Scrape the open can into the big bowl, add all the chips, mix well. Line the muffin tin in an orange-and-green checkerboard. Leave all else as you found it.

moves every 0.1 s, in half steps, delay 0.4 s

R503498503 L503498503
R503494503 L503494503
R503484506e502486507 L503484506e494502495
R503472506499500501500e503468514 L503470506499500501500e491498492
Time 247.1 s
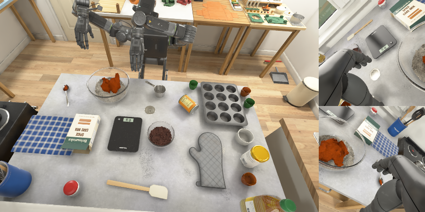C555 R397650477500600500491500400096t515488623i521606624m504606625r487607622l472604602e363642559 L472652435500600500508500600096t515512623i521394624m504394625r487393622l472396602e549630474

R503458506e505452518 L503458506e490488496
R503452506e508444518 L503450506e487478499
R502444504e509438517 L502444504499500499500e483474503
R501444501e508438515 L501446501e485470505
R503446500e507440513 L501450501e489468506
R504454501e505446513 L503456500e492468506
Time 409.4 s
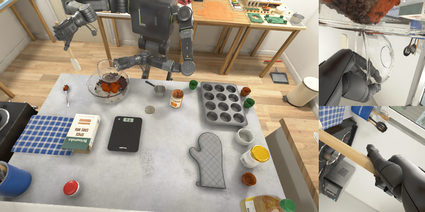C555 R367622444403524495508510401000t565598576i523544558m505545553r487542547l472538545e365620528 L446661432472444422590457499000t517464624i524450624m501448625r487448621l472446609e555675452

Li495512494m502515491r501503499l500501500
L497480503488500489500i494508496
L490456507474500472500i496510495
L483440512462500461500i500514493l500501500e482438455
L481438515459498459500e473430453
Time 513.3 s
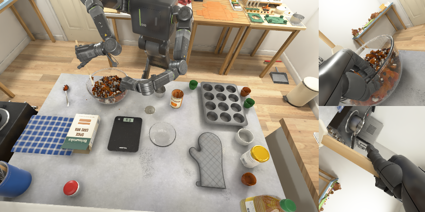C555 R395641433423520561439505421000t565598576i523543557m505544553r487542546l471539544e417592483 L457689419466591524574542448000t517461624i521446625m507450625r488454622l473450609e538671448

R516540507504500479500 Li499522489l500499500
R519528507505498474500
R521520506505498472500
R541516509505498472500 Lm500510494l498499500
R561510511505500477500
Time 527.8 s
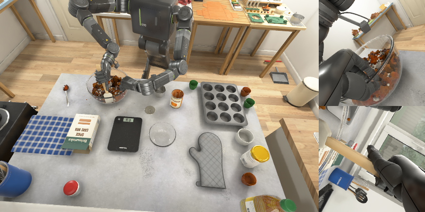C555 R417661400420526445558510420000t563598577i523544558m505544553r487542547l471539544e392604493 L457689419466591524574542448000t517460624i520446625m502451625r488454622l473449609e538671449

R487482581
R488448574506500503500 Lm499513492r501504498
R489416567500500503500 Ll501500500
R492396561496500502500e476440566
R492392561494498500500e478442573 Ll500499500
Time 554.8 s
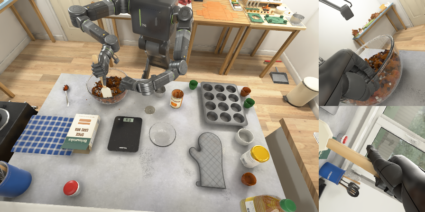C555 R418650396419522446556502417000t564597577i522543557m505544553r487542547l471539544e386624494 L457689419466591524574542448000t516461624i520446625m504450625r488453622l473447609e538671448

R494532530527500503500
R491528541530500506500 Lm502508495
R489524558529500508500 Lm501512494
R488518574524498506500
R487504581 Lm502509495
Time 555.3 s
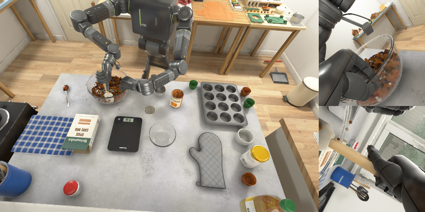C555 R417663401419526448556509418000t562598577i522544558m505544553r487542546l471539544e385627495 L457690419466591524574542448000t516461624i520446625m504450625r488453622l473447609e538671448

R487488581e469476536
R488452574504500504500
R491418565500500503500
R492396561496500502500
R492392561497498500500e475446547
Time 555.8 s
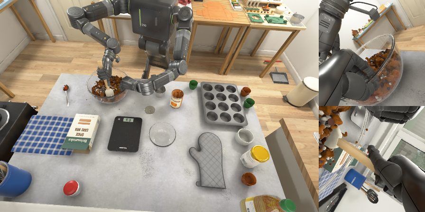C555 R415665414419532451556521420000t562599576i523545560m506545554r488541547l472538544e379624502 L457690419466591525574542447000t516460623i520446625m502450625r488452622l473447609e538671448

R490410581497498500500e468456560
R487438598497500500500e468472566
R487494590504502501500e472496553
R491544563513502501500e485514527
R496584524514502502500e493534499
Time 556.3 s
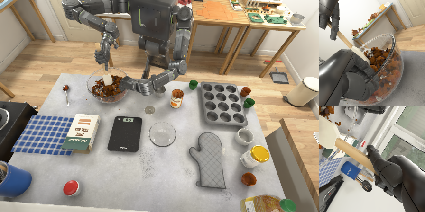C555 R413644430419529450556517419000t564597577i523545559m506545553r488542547l472538544e371613514 L457690419466591524574542447000t516460623i520446625m503450625r488452622l473447609e538671449

R503598494e505546477
R504592481497500500500e506552476
R505572483489500498500e507548484 Li499522489m502510494
R504546487484500496500 Lt496467482l502500500
R505536483481500496500 Lt495470484i499520490m503509495l500501500
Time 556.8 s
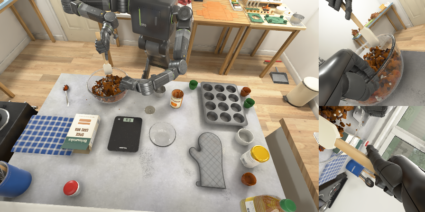C555 R411650445418531451556522420000t565597577i523545559m506545553r488542547l472538544e368618520 L457690419466591524574542448000t516460623i520446625m503450625r488452622l473447609e538671448

R505520474476500496500 Lt496466481i498522488m503509495l499500500
R506510464470500497500 Li498522489m502510495
R508506447470500497500 Lm501512493l500501500
R509502435476502496500 Lm502510494l500501500
R509494429483516498500e539516438
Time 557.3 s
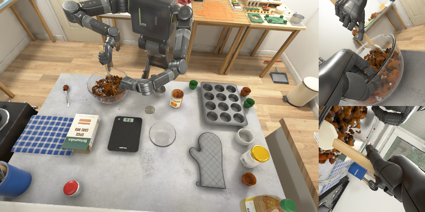C555 R412664440419528449556514418000t566597577i522544558m505544553r487542547l471539544e370627517 L457689419466591524574542448000t516461624i521446625m504450625r488452622l474447609e538670448

R507476432487530496500e554506422
R505442442493538496500e561488420
R506408450498542496500e562470426
R506388459501542499500e560456433
R502392460504542498500e565452437 Le497502500
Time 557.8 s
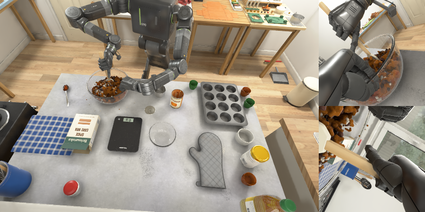C555 R413665427417523450552503415000t567596577i522542557m505544552r487542547l471539545e376631506 L457689419466591524575541448000t516461624i520447625m503451625r488453622l473448609e538671448

R470408444504540501500e555452453
R440436430504538501500
R437488433496524504500
R462538450489510506500
R488582483486500506500
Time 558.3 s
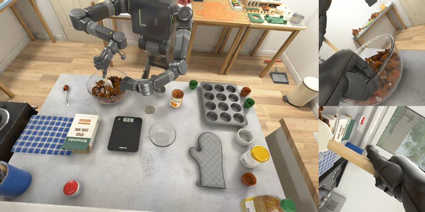C555 R413645416405526481522507403000t565597577i522543557m505544553r487542547l471539544e391620491 L457689419466591524574542448000t516461624i520446625m502451625r488453622l473448609e538671448

R500596508
R505592521500498500500e499544501
R505572521508498497500
R506554520514498494500
R506542522520500491500
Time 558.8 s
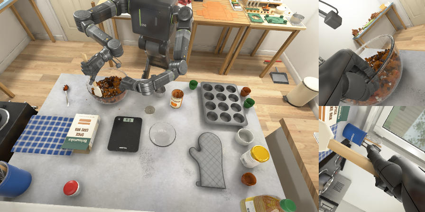C555 R404650404403522494507503400000t564597577i522543557m505544553r487542547l471539544e395627487 L457689419466591524574542448000t516461624i520446625m502451625r488453622l473448609e538671448

R508530529525500491500
R512524539531500491500
R519520553529498492500
R525514567525498494500
R529504577 Lt495466481m503511494r500501500l503501500
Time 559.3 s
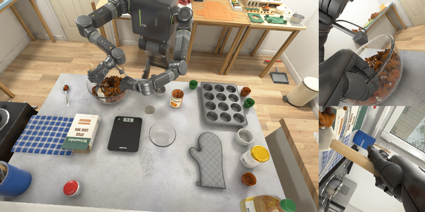C555 R406663409404527495507509401000t563598577i522544558m505544553r487542546l471539544e394631488 L457689419466591524574542448000t516461624i520446625m502451625r488453622l473448609e538672448

R529486577e489490509
R526450569506498500500e492472506
R523416560500498503500e489454506 Lm503510494r501503499l500501499
R523394557497498503500e494424503 Le494498497
R523392557496498502500e506376505 Lm503511494l499500499
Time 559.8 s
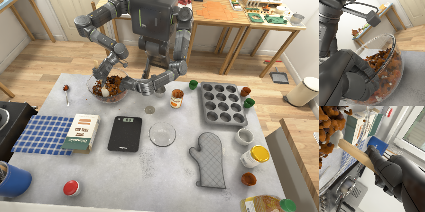C555 R411665422405532499508521403000t563598577i523545560m506545554r488541547l472538544e391631490 L457689419466591525574542447000t516461623i520446625m502450625r487452623l474448609e538671448

R532408574494500503500e524328512
R537440592496500502500e540322521
R531494587504502498500l499502499e544378514
R520544563511502494500e538440500 Lm503511493l499500500
R506586525514502494500e536486482
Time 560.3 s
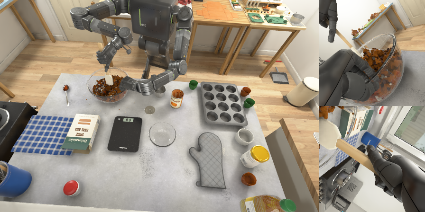C555 R417644436404529496509517402000t564597577i523545559m506545553r488542547l472538544e392607492 L457689419466591524574542447000t516461623i520447625m502450625r488452623l474447609e538671448

R496598496e529518472
R492588485499502499500e522538468 Lt496466481m498514491
R494572486492500500500 Lm497515491l503501500
R494548486485500505500
R491534483480500506500 Lm500513492l500501500
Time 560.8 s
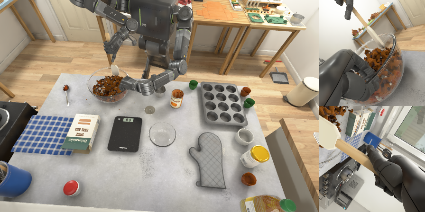C555 R422650450405530498509522403000t565597577i523545559m506545553r488542547l471538544e401592491 L457689419466591524574542447000t516461624i520447625m508450626r488452623l473447609e538671448

R489520476476500508500 Ll500499500
R485510466473500511500
R479504453473500511500 Lt497466481l499500500
R474500440478502509500e517512488
R470492436483516503500e517512488
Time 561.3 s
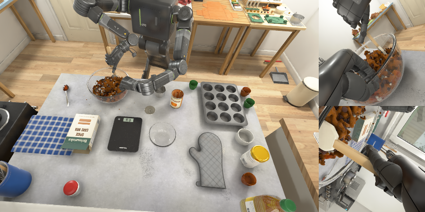C555 R421664445404527496508513401000t566596577i522544558m505544553r487542546l471539544e404601485 L457689419466591524574542448000t516461624i520447625m505450625r488452623l474447609e538671448

R470476439486530500500e521510487
R474444448493538499500
R479414458498540496500
R481390462501542496500e528458502
R484396468501538496500e537460499
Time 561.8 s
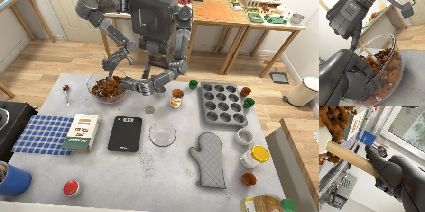C555 R416665433403522498502502400000t567596578i522542557m505544553r487542547l471540545e407603483 L457689419466591524574542448000t516461624i520447625m505450625r488453623l473447609e538671448

R491430480500524497500e528472499
R496470496
hold
R497498506496500502500
hold
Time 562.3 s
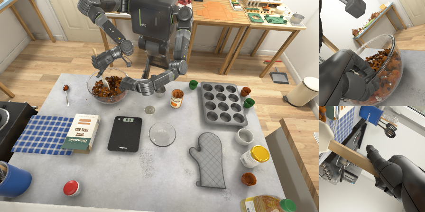C555 R411645424408526530471506405000t564597577i522543557m505544553r487542547l471540545e413595483 L457689419466591524574542448000t516461623i520447625m505450625r488453623l473447609e538671448

hold
hold
Lt498466482l500501500
hold
R496498504
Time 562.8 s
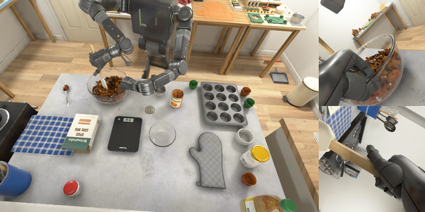C555 R411643424409526531469504405000t564597577i522543557m505544553r488542547l471540544e414595483 L457689419466591524574542448000t516461623i520447625m505450625r488453623l473447609e538671448

hold
hold
R497498503
hold
hold
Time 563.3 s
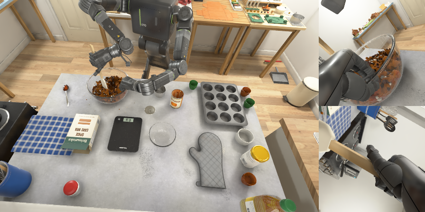C555 R411643424409526531469504405000t564597577i522543557m505544553r488542547l471540544e413595483 L457689419466591524574542448000t516461624i520447625m505450625r488453623l473448609e538671448

hold
hold
hold
hold
hold
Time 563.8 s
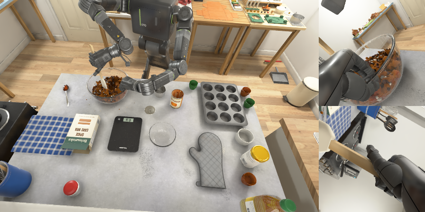C555 R411643424409526531469504405000t564597577i522543557m505544553r488542547l471540544e413595483 L457689419466591524574542448000t516461624i520447625m505450625r488453623l473448609e538671449

hold
hold
R452480493504512498500
R409470483508522500500
R403496475502520504500
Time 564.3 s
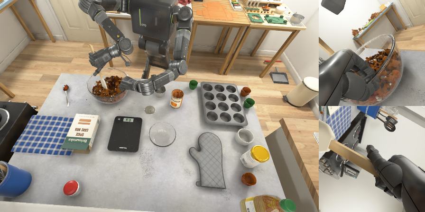C555 R411643424409526531469504405000t564597577i522543557m505544553r488542547l471540544e413595483 L457689419466591524574542448000t516461624i520447625m505450625r488453623l473448609e538671449

R439542478495508509500
R481580491492500512500e511554477
R506596505e513558477
R515590514501498499500e508552483 Lt499466482i499521490r500503498l500501500
R513574515505500491500e502544489
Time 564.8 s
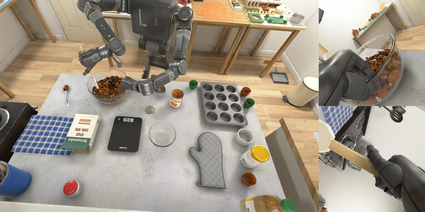C555 R397642420412524542458506409000t564597577i522543557m505544553r488542547l471540544e410599483 L457689419466591524574542448000t516461624i520447625m505450625r488453623l473448609e538671448

R513552515510500487500e498526496
R516540518512500484500e497518497
R520530522516498480500e494506500
R528524529522498477500
R542518537521498478500
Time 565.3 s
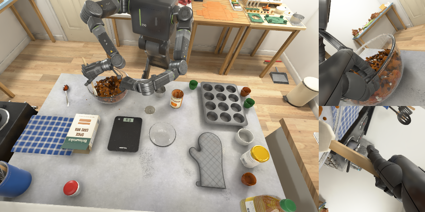C555 R398661421412523542458504409000t563598577i522543557m505544553r488542547l471540544e412609479 L457689419466591524574542448000t517461624i521447625m505450625r487453622l473449609e538671448

R552514547518498484500 Lt497465481r501503498l502501500
R561502552514498488500
R562484553510498493500
R557448548504498498500e517460502
R551416542500498503500e531422510
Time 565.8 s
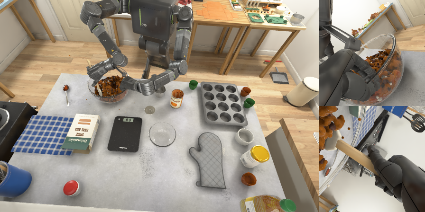C555 R405666426416532544460519410000t562598577i523545559m505545554r488542546l471538544e410609480 L458689419466591525574542448000t517461624i521447625m505451625r487453622l473449609e538671448

R546394538499498504500e537402519
R546392541499500504500e543402524
R561408552497500503500e560404527
R574438564497500503500e576416525
R568492559503500497500e561460508
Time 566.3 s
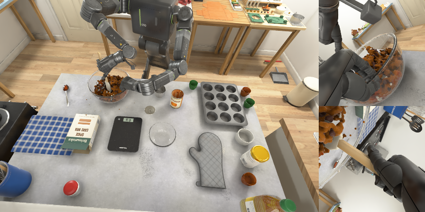C555 R418656436415530544460518410000t564598577i523545559m506545554r488542547l471538544e416596482 L458689419466591525574542447000t517462624i521447625m505451625r488452622l474448609e538671448

R548542542508502491500e529512486
R515584517510502487500e495558468
R491598497e483580462
R481590491500500500500e489574468
R484574493493500507500
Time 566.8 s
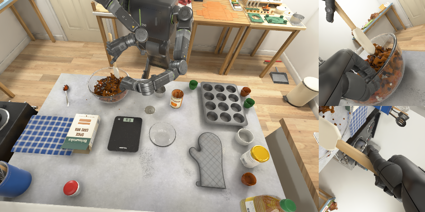C555 R434642449414529543460517410000t565597577i523545559m506545553r488542547l471538544e429582485 L457689419466591524574542447000t517461624i521447625m505451625r488452622l474448609e537671448

R486550495489500512500
R483536492488500516500
R477520484484500520500e527518489
R467512477482500525500e528514491
R454506467484500523500e513518493
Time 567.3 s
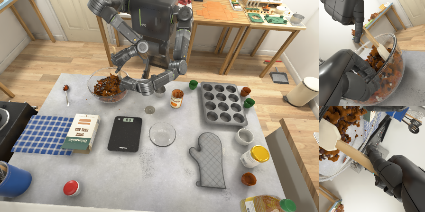C555 R432663448415530544460518410000t565597577i522544558m505545553r488542546l471539544e427597478 L457689419466591524574542447000t517461624i521447625m505451625r488452622l474448609e537671448

R444504461486502520500e490528493
R436494457489508514500e476528496
R435478458490514510500e473520499
R441446464496518504500e472498506
R451412470500520500500e474474514
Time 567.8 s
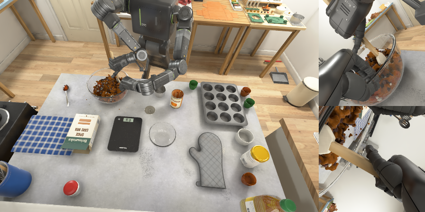C555 R426666442411523540459503409000t566596578i522542557m505544552r487542546l471540545e429601477 L457689419466591524574542448000t517461624i521447625m505451625r488453622l474449609e537671448

R455392474500520497500e481460518
R453390480500518497500e486454520
R425408498503518497500 Lt498465481i498521489m500512493l498500500
R399436517506516500500
R407490520502510507500 Ll501501499
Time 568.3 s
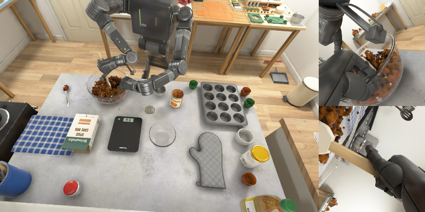C555 R413655433417524550449505414000t565597577i522543557m505544553r488542546l471540545e421598479 L457689419466591524574542448000t517461624i521447626m505451625r488453622l475449609e538671448

R444540510498504514500 Ll500501499
R487580502498500514500
R513594501 Lr501502499l501499500
R521590504501500499500
R519574507501500490500
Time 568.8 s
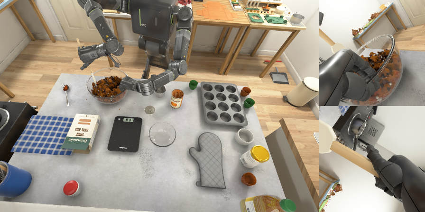C555 R395642434424522561439506421000t564597577i522543557m505544553r488542546l471540544e412594484 L457689419466591524574542448000t517461624i521447625m505451625r488453621l474450609e538671448

R519554507502500483500 Lm500511493r500501500l498499500
R520542508504498479500
R521530506505498474500
R526522508506498470500 Lm499514491r500502499
R544516509508498471500l500501499e503496500
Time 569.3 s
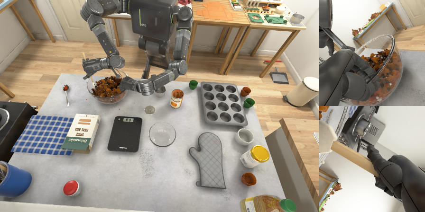C555 R397661434423521561439505421000t563598577i522543557m505544553r488542546l471540544e413606479 L457689419466591524574542448000t517461624i521447625m505451625r489453622l475449609e538671448

R564512511506498476500e522490494 Lm499513492
R580500512e537486490 Lm501508496r500502499
R581482513
R573448513501498496500
R563414512501498501500e547438506
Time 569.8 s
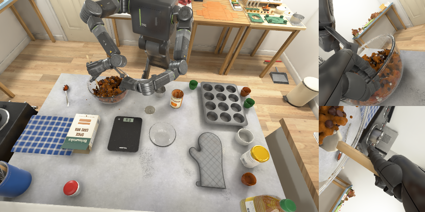C555 R404667435428533561440517421000t563598577i523545560m505545554r488542546l471539544e414606479 L458689419466591524574542448000t518462624i522447625m503452624r488453622l473448609e538671448

R556392511500498503500e561412514 Lm502508496r501503499
R553390511499498504500e567408522
R543412510500498500500e552430521
R529450510501500493500 Lm500511493
R511514505504500476500e476514496
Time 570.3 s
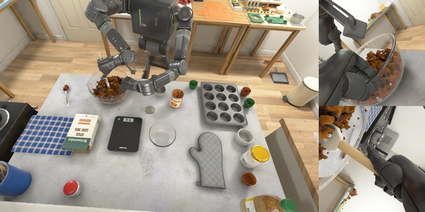C555 R421656437428532562440517422000t564597577i523545559m506545554r488542547l471539544e425596479 L458689418466591524574542448000t517461624i522447625m503451625r488453622l473448609e538671448

R502572504506500462500e439562483 Lm499512492
R507596504505500466500e446584476 Lm498514491
R520588508502500480500e478576477
R526568508500500503500e522554477 Lm500511493
R521556506498500520500e549534480 Lm501509495
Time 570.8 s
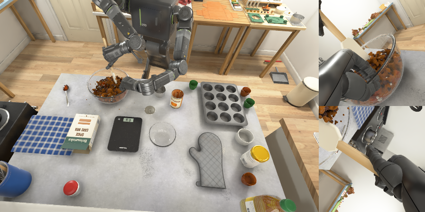C555 R429646438430537561443522421000t565597577i523545559m506545553r488542547l471539544e426592480 L457689419466591524574542448000t518461624i522447625m508451625r488453622l473448609e538671448

R510540504495500528500e556522484 Lm501508496
R500526503495500531500e558514488
R484514502497500535500e558508491 Lt497465481m500511494
R473504499496500540500e558504494 Lm502508495
R460498498496500540500e545506496
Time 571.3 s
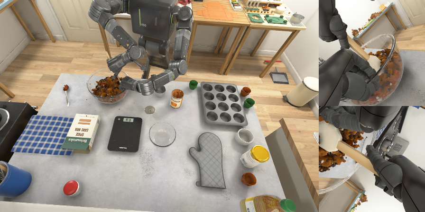C555 R433664439432539562443525422000t565597577i523544559m506545553r488542546l471539544e429603476 L457689419466591524574542448000t517461624i522447625m505451625r488453622l473448609e538671448

R449496496495500537500e528510496 Lm501510494
R433488495497502530500e493510499
R423474494498502517500e460502501 Lm500512493
R425444495499504507500e441476513 Lm498515491
R432412496499502499500e437450523 Lm499513492
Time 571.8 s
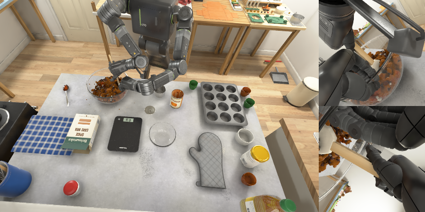C555 R429666438423523560440507420000t566596577i522543557m505544553r488542546l471540545e439604475 L456689419465591524574542448000t517460623i522446626m505450626r488453622l473448609e537671448

R440394496500502497500e441442530 Lm502509495
R448396497498502496500e450444533 Lm501511494
R467430500e472468521 Lm500512493
R487468502 Lm499514491
hold
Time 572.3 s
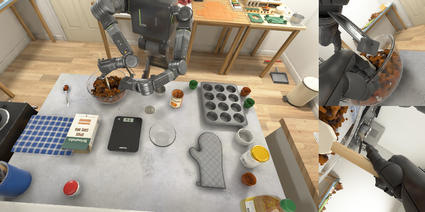C555 R413655436423521560440506420000t565597577i522543557m505544553r488542546l471540544e426595479 L456689419466591524574542448000t518460623i521446626m505450625r488453622l473448609e538671449

Lt496466481m502507496
hold
Lm502508495
R499498504500500500500
Lm501510494
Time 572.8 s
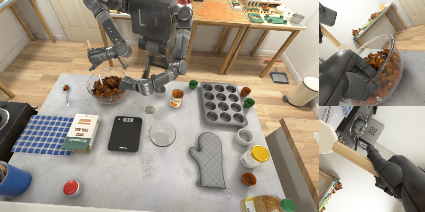C555 R408644436424522561439506421000t564597577i522543557m505544553r488542546l471540544e422591482 L457689419466591524574542448000t518460624i522446626m503451625r488453622l473448609e538671448

Lm500511493
hold
Lm502508496
hold
hold
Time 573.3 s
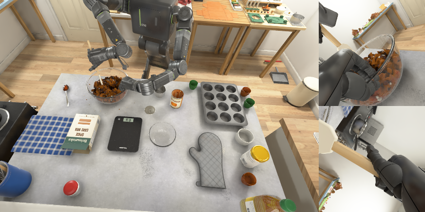C555 R408644436424522561439506421000t564597577i522543557m505544553r488542546l471540544e422591482 L457689419466591524574542448000t517460623i522446626m503450625r488453622l473448609e538671448

hold
hold
Li498522489m502509495
hold
hold
